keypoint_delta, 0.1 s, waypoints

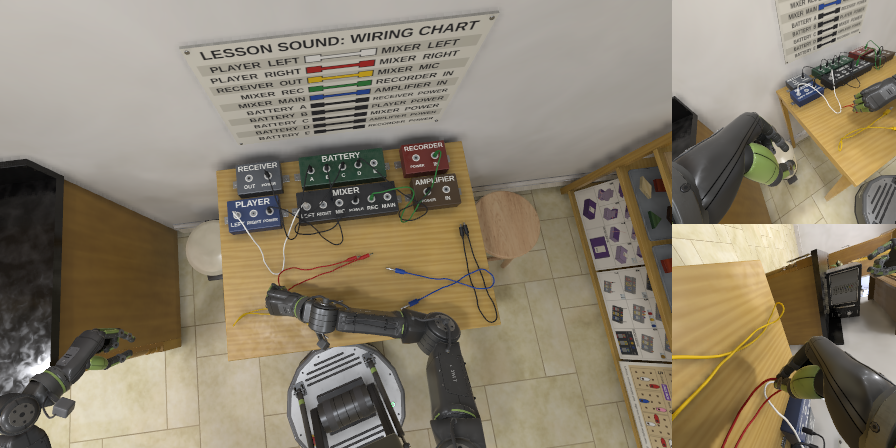R -160 1078 38, -15 82 55, -97 -1 -25, 0, tips 15 41 125, 17 51 125, 6 45 63, -10 43 56, -22 42 51. L -482 892 -95, 42 91 -3, -5 -2 -100, 6, tips 15 -32 124, 15 -62 125, 6 -44 74, -10 -40 66, -22 -39 60. Base. Camera 1965, 0 98 21, 100 0 0

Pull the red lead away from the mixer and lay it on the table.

R480537500506500500497500499t502519493i503483493m500500500r500500500l501500500 L500500501500501495500501504t501500500i499500500m500500500r500500500l500500500 B500499500
